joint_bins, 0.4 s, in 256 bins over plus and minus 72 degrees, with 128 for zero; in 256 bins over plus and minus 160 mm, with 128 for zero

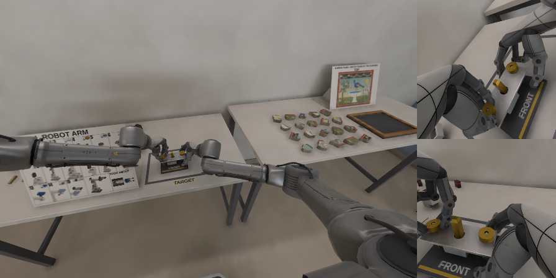R joints 43 32 -63 95 21 -43 91, 687 12 31, 3 58 -81, 100 0 4, 63, tips 12 13 134, 25 92 136, 7 92 135, -11 43 70. L joints 79 51 -102 104 40 -38 70, 682 109 75, 0 2 -100, -87 50 1, 17, tips 16 -33 134, 26 -66 136, 6 -66 135, -11 -43 65. Torso joints 669. Base. Camera 136 -16 635, 74 -15 -66, -20 -98 0

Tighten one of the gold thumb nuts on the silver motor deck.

127 127 128 127 127 129 128 165 128 128 128 128 128 128 128 128 128 128 128 128 133 127 120 124 138 144 110 47 127 141 132 130 119 131 128 121 131 128 128 130 132 128 128 128
